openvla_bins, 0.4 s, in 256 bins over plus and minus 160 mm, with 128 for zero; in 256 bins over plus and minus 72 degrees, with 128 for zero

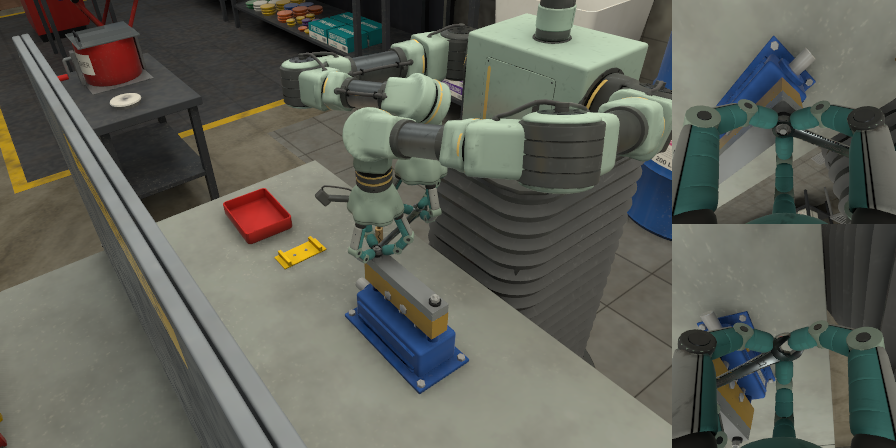R 163 -20 1037, 7 79 61, 98 4 -18, 19, tips 0 -19 132, 16 4 131, -15 9 131. L 73 52 950, 7 79 61, -31 -56 77, 16, tips 0 16 131, 14 -7 132, -15 -8 132. Base. Camera 777, -7 -79 -60

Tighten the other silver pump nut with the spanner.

118 124 134 127 119 121 7 128 128 128 128 128 128 127 129 129 128 128 128 127 119 121 2 128 128 128 128 127 128 128 128 128 128 128 128
